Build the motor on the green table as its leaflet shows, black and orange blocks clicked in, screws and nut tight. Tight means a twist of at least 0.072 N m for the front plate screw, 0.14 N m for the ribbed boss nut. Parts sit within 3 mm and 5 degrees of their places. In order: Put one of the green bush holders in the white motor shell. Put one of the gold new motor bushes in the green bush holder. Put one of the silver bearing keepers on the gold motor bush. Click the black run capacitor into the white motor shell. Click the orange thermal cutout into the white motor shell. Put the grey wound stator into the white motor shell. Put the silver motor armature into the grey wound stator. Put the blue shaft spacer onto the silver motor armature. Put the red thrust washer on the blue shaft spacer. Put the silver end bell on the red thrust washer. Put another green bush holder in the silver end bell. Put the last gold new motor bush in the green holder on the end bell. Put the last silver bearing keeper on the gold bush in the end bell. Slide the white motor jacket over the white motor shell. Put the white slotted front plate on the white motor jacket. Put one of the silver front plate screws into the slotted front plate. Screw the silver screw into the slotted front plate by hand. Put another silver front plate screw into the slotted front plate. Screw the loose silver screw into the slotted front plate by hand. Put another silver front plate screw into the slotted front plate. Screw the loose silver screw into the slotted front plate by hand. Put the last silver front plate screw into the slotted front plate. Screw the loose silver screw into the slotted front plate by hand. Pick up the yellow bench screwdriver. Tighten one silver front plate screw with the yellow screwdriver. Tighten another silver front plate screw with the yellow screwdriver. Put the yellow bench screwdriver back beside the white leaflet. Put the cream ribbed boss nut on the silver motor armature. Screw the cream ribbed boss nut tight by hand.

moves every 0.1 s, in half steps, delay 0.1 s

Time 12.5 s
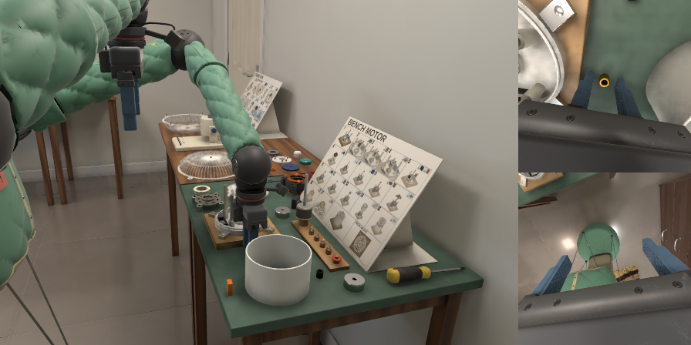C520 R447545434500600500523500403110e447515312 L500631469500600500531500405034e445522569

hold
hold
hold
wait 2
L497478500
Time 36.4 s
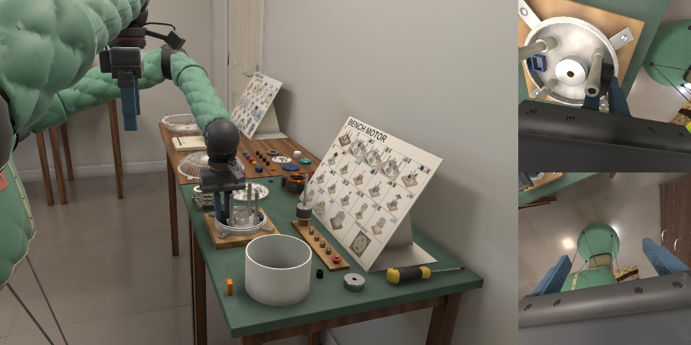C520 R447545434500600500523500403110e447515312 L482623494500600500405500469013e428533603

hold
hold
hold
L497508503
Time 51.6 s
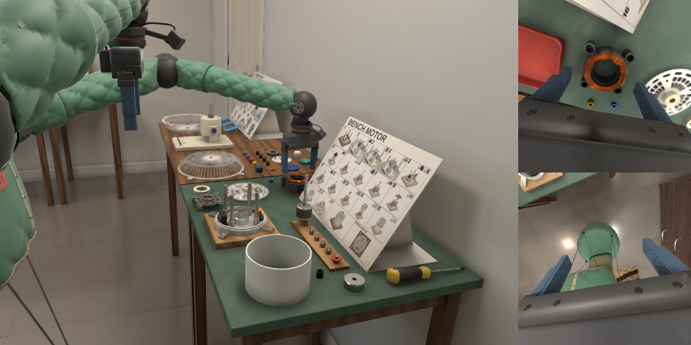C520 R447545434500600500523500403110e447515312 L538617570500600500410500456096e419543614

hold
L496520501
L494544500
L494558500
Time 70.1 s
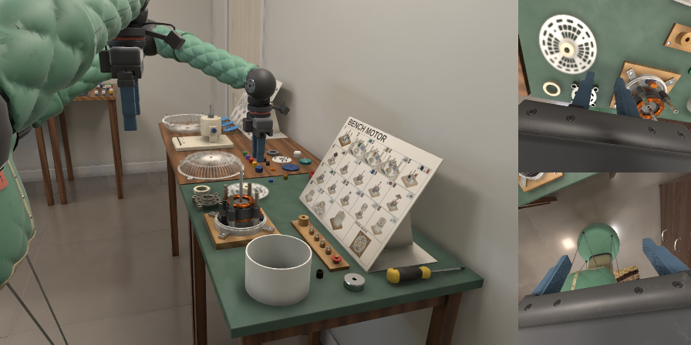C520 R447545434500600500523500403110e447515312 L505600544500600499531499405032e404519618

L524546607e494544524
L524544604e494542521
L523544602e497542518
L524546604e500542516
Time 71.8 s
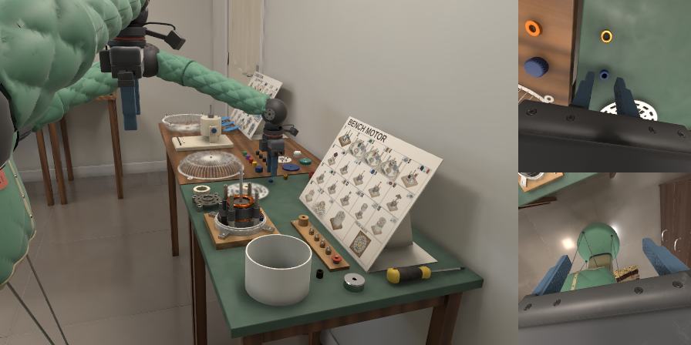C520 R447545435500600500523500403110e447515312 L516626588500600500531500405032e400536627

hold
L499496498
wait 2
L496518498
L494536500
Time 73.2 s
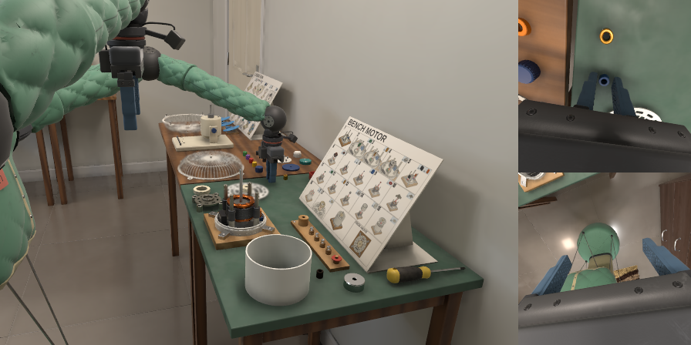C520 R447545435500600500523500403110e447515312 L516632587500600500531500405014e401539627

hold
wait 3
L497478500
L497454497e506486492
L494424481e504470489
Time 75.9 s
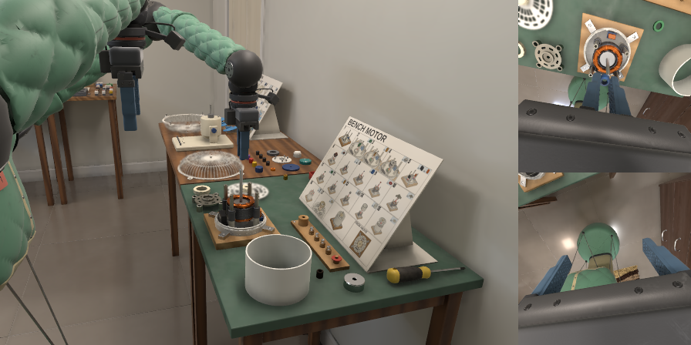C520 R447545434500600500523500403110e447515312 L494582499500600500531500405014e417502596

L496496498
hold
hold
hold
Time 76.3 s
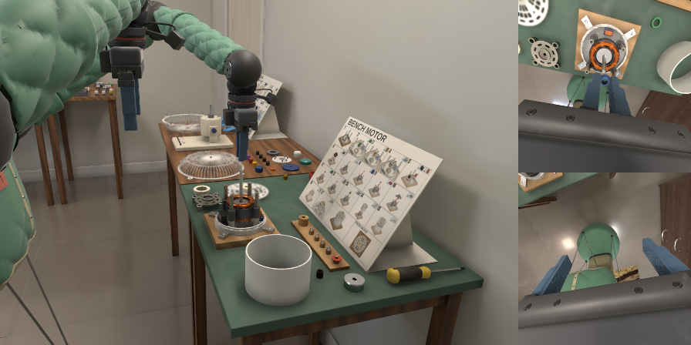C520 R447545434500600500523500403110e447515312 L493582498500600500531500405014e417502596

hold
L497498503
hold
hold
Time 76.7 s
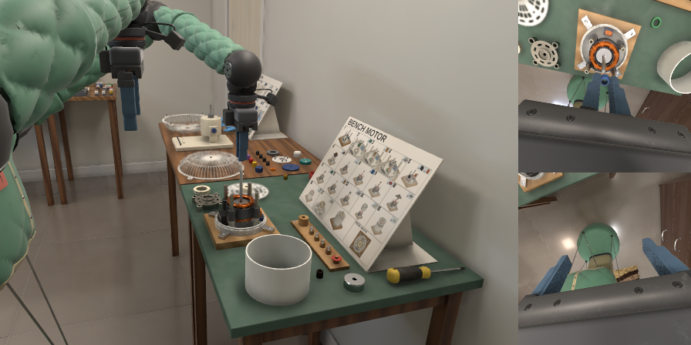C520 R447545434500600500523500403110e447515312 L493582498500600500531500405014e417502596

L497498503
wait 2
L497516503e512508495
L497532503
L497532503
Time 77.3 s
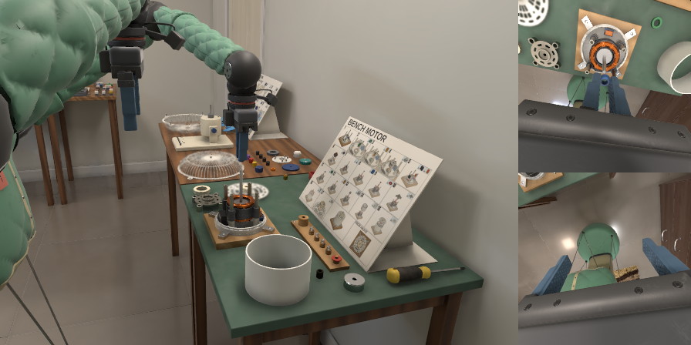C520 R447545434500600500523500403110e447515312 L493585498500600500531500405014e418503596

L498528501
L498536501
L496552501
L496560501e523528493
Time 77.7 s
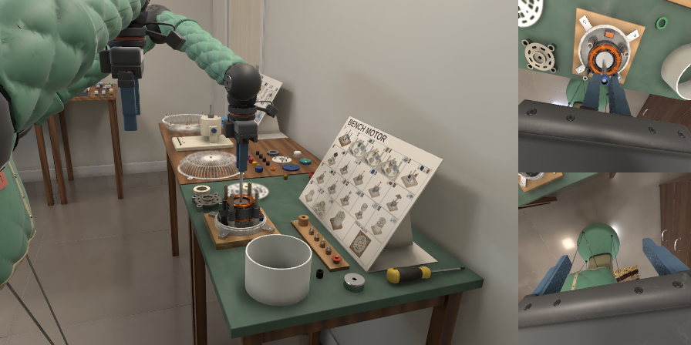C520 R447545434500600500523500403110e447515312 L493593498500600500531500405014e420507597

L498562501
L498562501
L497560503
L497542503
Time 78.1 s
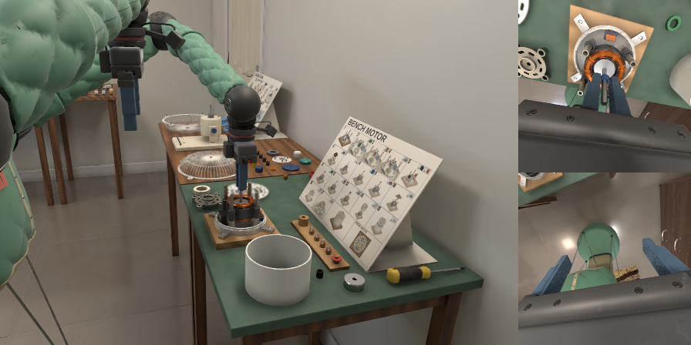C520 R447545434500600500523500403110e447515312 L493606498500600500531500405014e424512596

L497522503
L497506500
hold
hold
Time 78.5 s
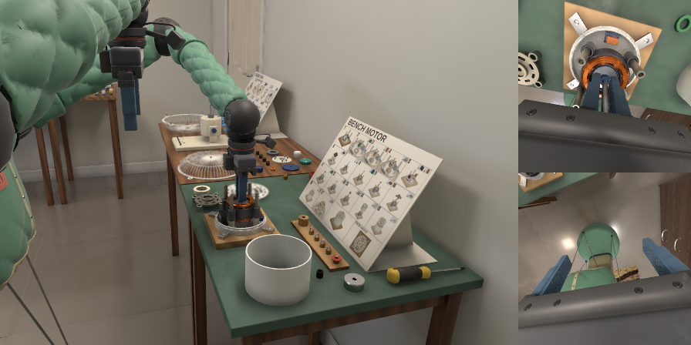C520 R447545434500600500523500403110e447515312 L493611498500600500531500405014e425514596

hold
L497498503500500500511
hold
hold
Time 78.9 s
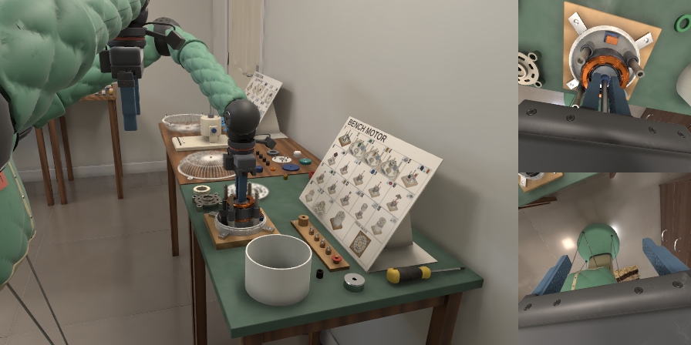C520 R447545434500600500523500403110e447515312 L493611498500600500531500405025e425514596

hold
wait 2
L498456501e495482494
L498416501
L497392500
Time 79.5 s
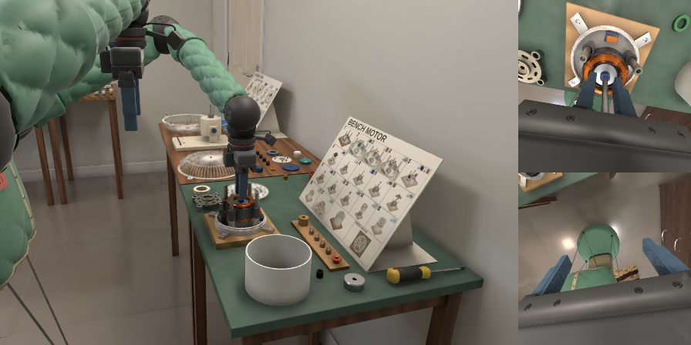C520 R447545434500600500523500403110e447515312 L494603498500600500531500405025e422510596

L499400498e486470493
L522412486e505474475
L545434469500500500513e527484455
L564476455e552506438
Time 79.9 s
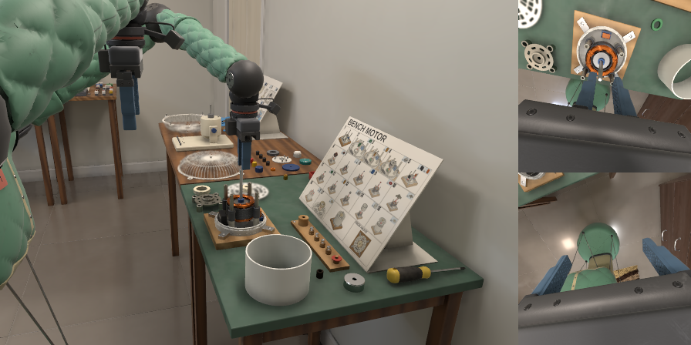C520 R447545434500600500523500403110e447515312 L498585495500600500531500405031e421503592

L576510447e569524430
L576536447e573536428
L574546448e570542428
L571552451e567548428
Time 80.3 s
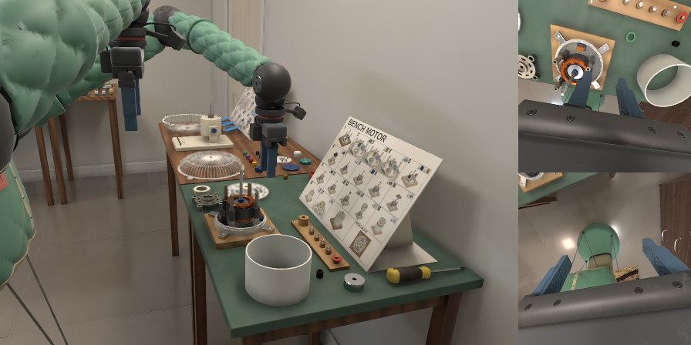C520 R447545434500600500523500403110e447515312 L514591484499600500531500405038e434508578

L569554451e566552427
L570554450e565556425
L573556450e562560422
L573556450e559564419
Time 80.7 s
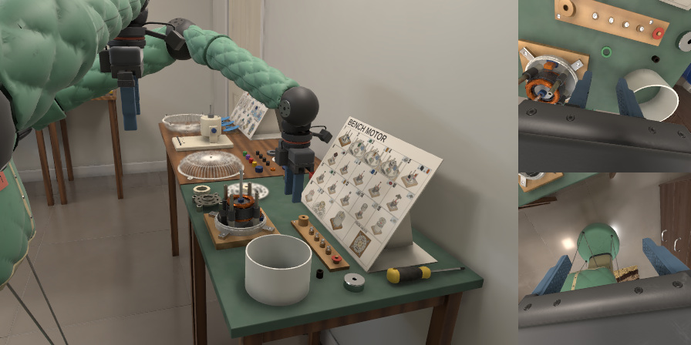C520 R447545434500600500523500403110e447515312 L529602474499600500531500405038e445517564

L573556450e557566413
L570554450
L569554451
L561552457
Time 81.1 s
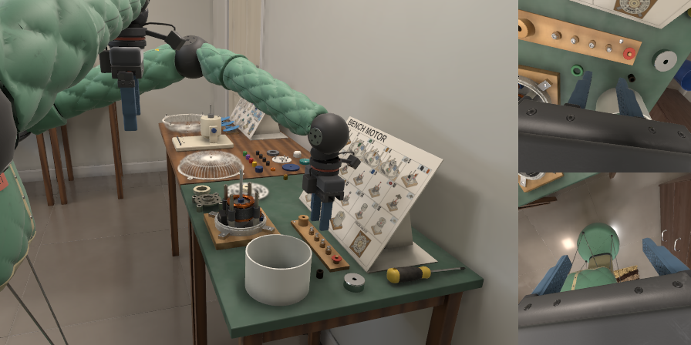C520 R447545434500600500523500403110e447514312 L544614463499600500531500405038e455528548

L548548466
L528538481e523548448
L510524494
L501508502
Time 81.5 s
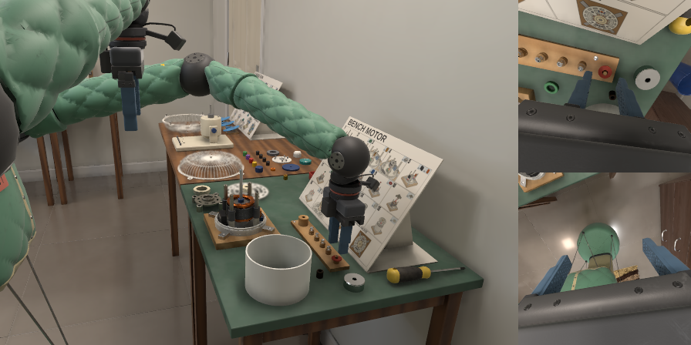C520 R447545434500600500523500403110e447514312 L551622458499600500531500405038e459535540

hold
hold
hold
L496520501
L496538501
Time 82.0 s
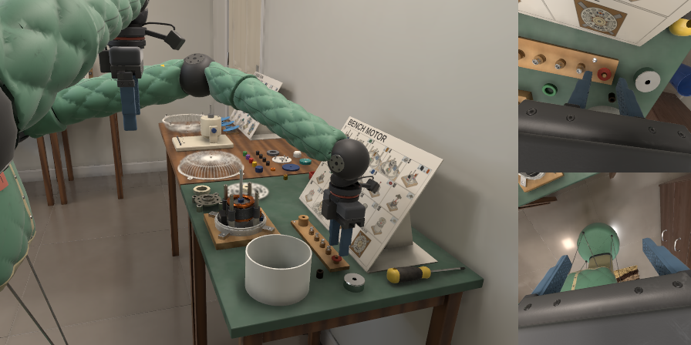C520 R447545434500600500523500403110e447514312 L552623458500600500531500405038e459536540

L496536501
L497516503
hold
hold
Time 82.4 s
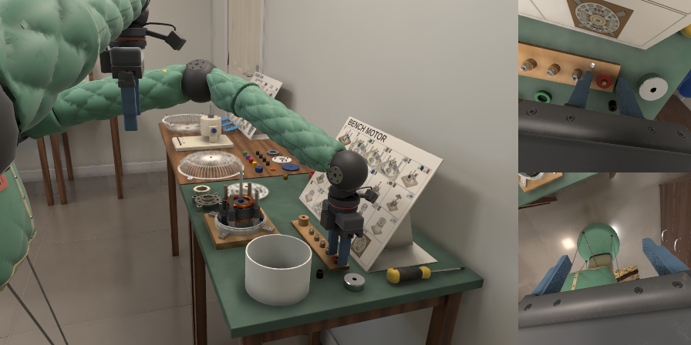C520 R447545434500600500523500403110e447514312 L551630458500600500531500405038e460540540

hold
L497496500500500500462
hold
hold
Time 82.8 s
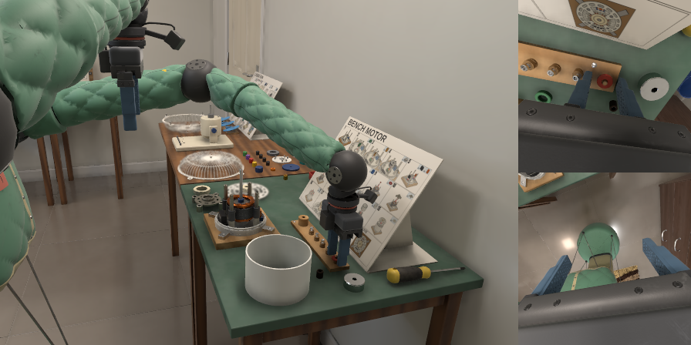C520 R447545434500600500523500403110e447514312 L551629458500600500531500405038e460540540

hold
hold
hold
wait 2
L498472501e501502489
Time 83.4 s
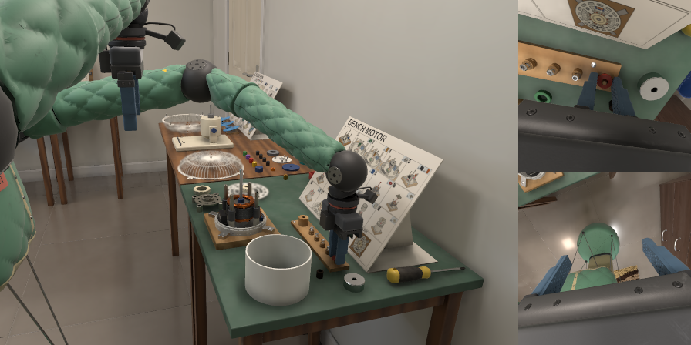C520 R447545434500600500523500403110e447514312 L551629458500600500531500405023e460540540

L495446504e496484493
L479420516e489466512
L457414530e481454536
L436416545e470448560
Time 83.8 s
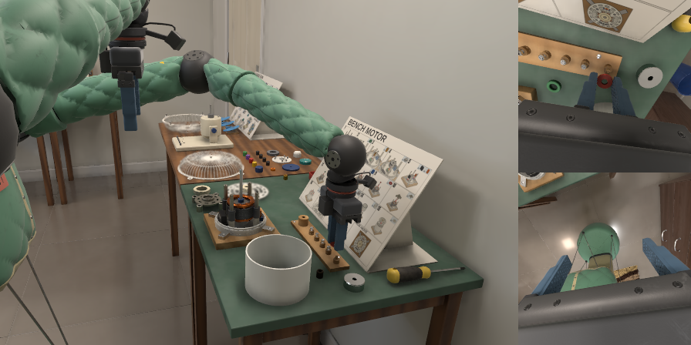C520 R447545434500600500523500403110e447514312 L547616461500600500531500405023e456530545

L423430554e464454574
L414438559e461456577
L412440561e457458575
L414442559e454462572
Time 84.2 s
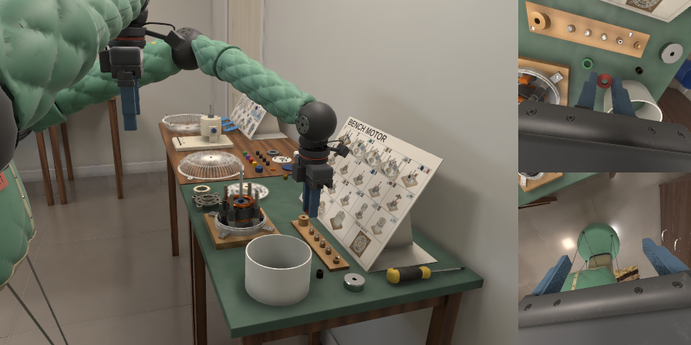C520 R447545434500600500523500403110e447514312 L531603472501600500531500405023e446517563

L414440559e451464572
L414438559e450466570
L412440561e444468570
L409444563e441472570
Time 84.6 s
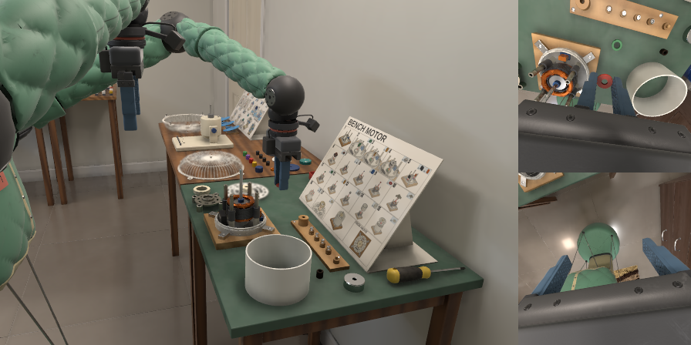C520 R447545434500600500523500403110e447515312 L514591484501600500531500405023e433507579

L411450562e440478568
L418462558e445486564
L426474552e452494555
L447484536
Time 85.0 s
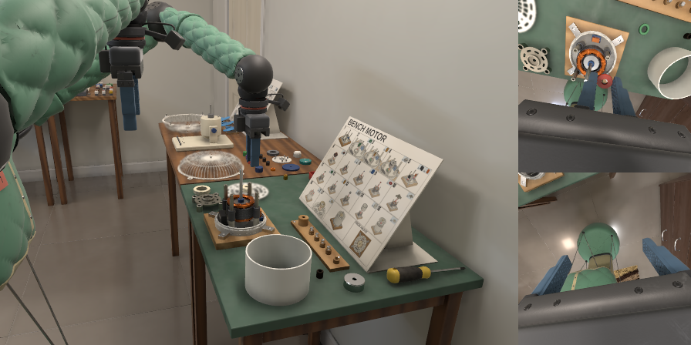C520 R447545434500600500523500403110e447515312 L497583496501600500531500405023e420502593

L469492522
L485498510
hold
hold
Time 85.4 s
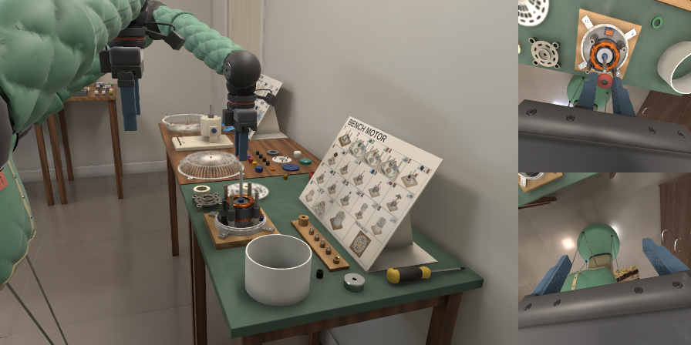C520 R447545434500600500523500403110e447515312 L493583498500600500531500405023e417502596

hold
L497514503
L498532501
L498538501
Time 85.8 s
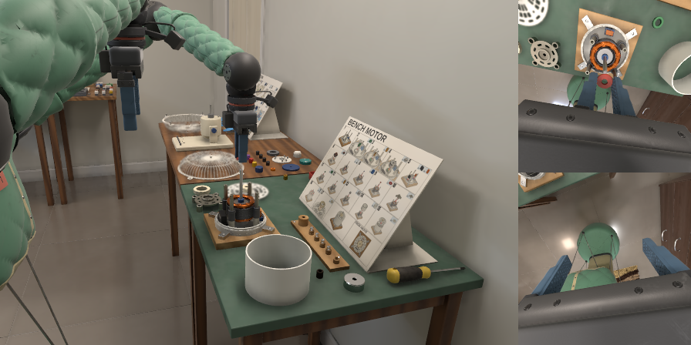C520 R447545434500600500523500403110e447515312 L493586498500600500531500405023e418504596

L498534501e517516496
L496536501
L496542501
L498554501
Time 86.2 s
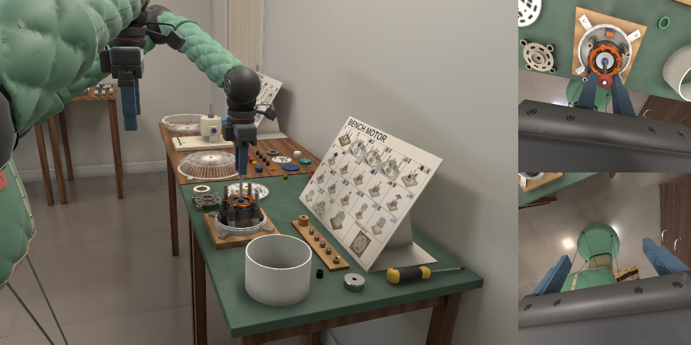C520 R447545434500600500523500403110e447515312 L493594498500600500531500405023e420506596

L498562501e524534495
L498566501e526534493
L497558500e524532495
L496540501e519526497
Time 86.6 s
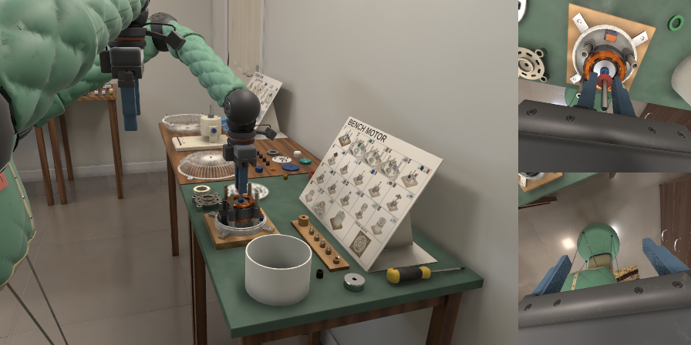C520 R447545434500600500523500403110e447515312 L493608498500600500531500405023e424512596

L496524501
hold
hold
hold
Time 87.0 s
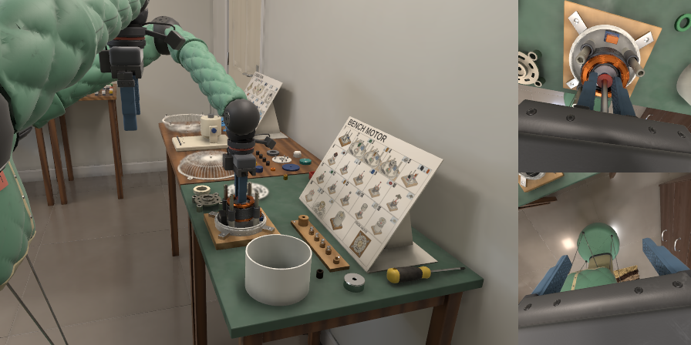C520 R447545434500600500523500403110e447515312 L493611498500600500531500405023e424513596

hold
L498498501500500500510
L498498501500500500508
hold
hold
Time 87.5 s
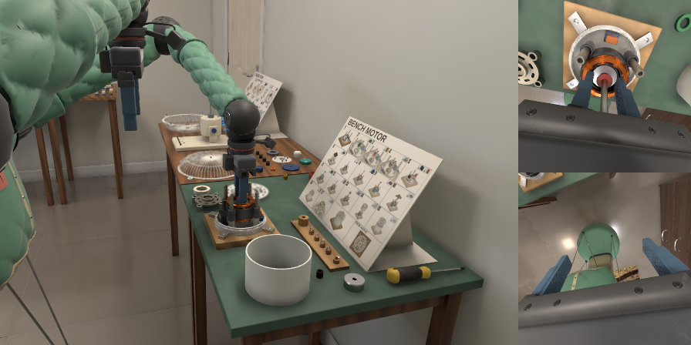C520 R447545434500600500523500403110e447515312 L493611498500600500531500405031e425513596

hold
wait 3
L497456503
L497416503e484474500
L498392501e477460498
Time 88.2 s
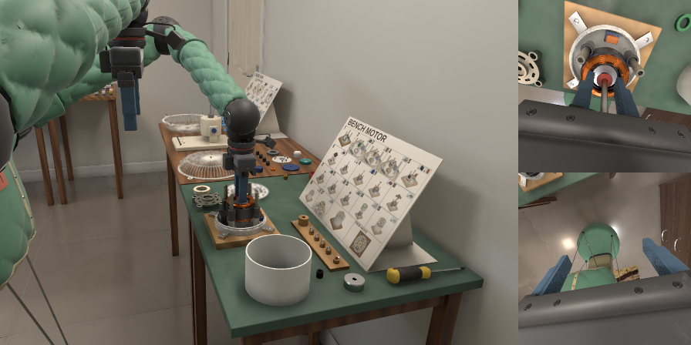C520 R447545434500600500523500403110e447515312 L493606498500600500531500405031e422510596

L493400504e479468500
L481412524e468476518
L465436549500498500523e455488539
L451470572e445502559
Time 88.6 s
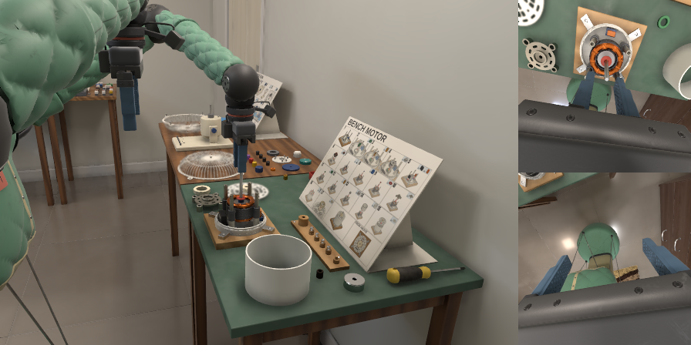C520 R447545434500600500523500403110e447515312 L491587501500600500531500405031e413503601

L443510581500498500500e445520564
L445546580500498500500e453534562
L450566570500498500500e464542556
L456576559e473546548
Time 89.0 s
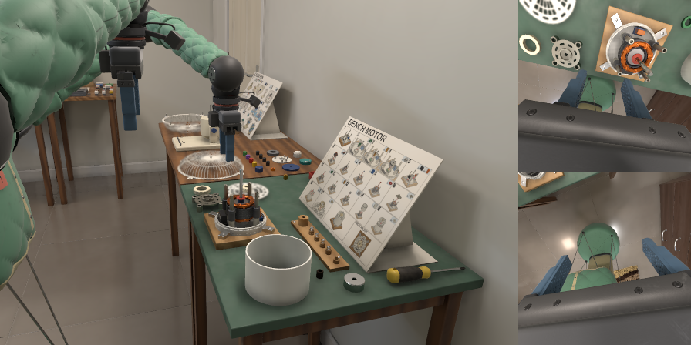C520 R447545435500600500523500403110e447515312 L480591517501600500532500405054e402508614

L458584558501498502500e476550545
L459586554e479548540
L461584553500498500500e479548537
L464578547500498500500e482548534
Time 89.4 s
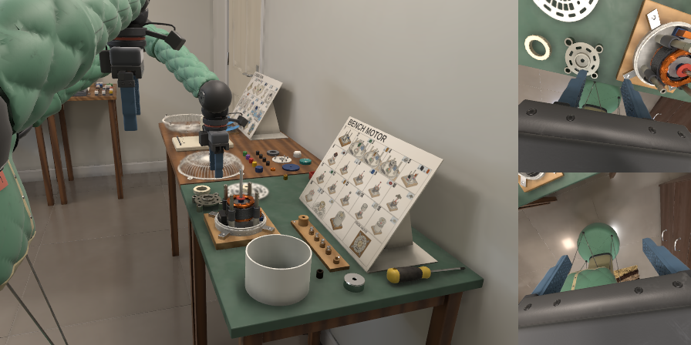C520 R447545434500600500523500403110e447515312 L472608528500600500533500406054e395517623

L470566542500498500500e485542529
L480544528
L486526517
hold
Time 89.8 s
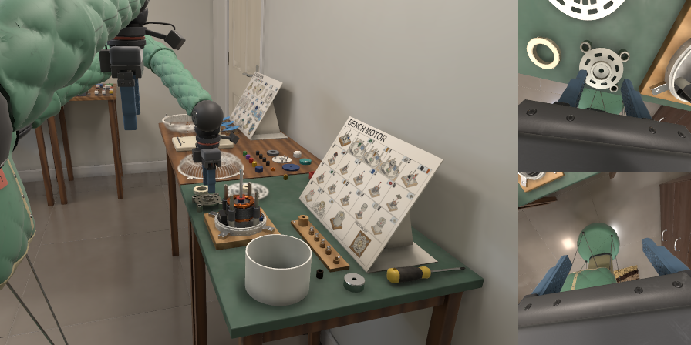C520 R447545435500600500523500403110e447515312 L467621536500600500534500406054e391523628

hold
L499496498
hold
hold
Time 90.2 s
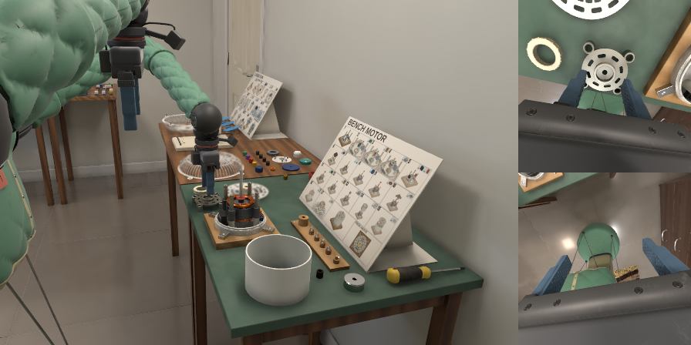C520 R447545434500600500523500403110e447515312 L467622536500600500534500406054e391523628

hold
L497522500
L497542500
L497536500
L500514500
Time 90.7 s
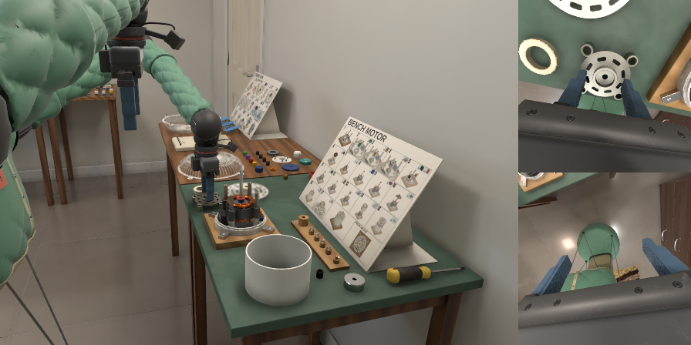C520 R447545434500600500523500403110e447515312 L467628536500600500534500406054e393526628

L499502498
hold
hold
L498498501500500500460
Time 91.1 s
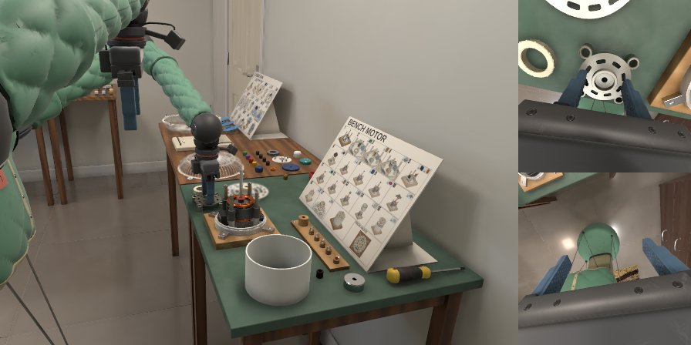C520 R447545434500600500523500403110e447515312 L467628536500600500534500406054e394527628

L498498501500500500460
L497498500500500500460
L497496500500500500460
L497496500500500500490
L497496500500500500490
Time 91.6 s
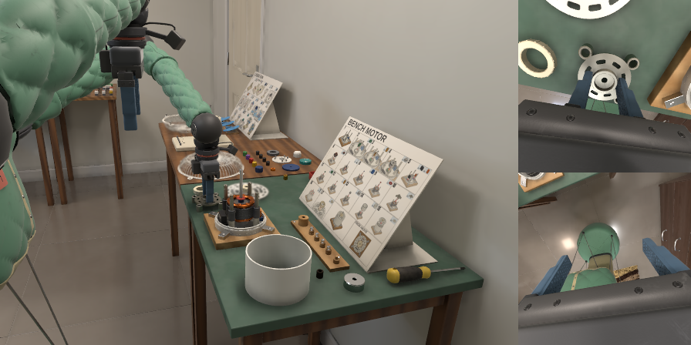C520 R447545434500600500523500403110e447515312 L467628536500600500534500406037e394527628

L499498498500500500490
hold
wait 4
L497478500e500492497
L499454498e495482497
